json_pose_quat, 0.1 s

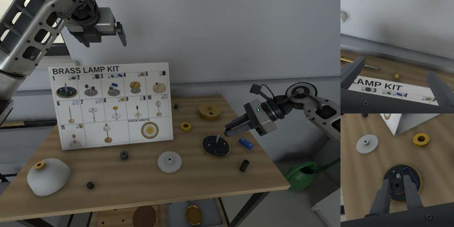R 509 -141 895, 1 71 -70, 100 -1 0, 23. L 608 299 1139, 74 19 -64, 25 -97 0, 110. Base. Head 8 38. Camera 126 12 1242, 78 11 -61, 14 -99 0
{"right": {"position": [0.509, -0.141, 0.895], "rotation": [0.270, -0.656, -0.649, -0.274], "gripper": 0.023}, "left": {"position": [0.608, 0.299, 1.139], "rotation": [0.052, -0.899, -0.113, -0.419], "gripper": 0.110}, "base": [0.000, 0.000, 0.000], "head": [0.144, 0.658]}

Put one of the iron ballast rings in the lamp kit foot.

{"right": {"position": [0.511, -0.143, 0.870], "rotation": [0.268, -0.657, -0.649, -0.273], "gripper": 0.015}, "head": [0.143, 0.655]}
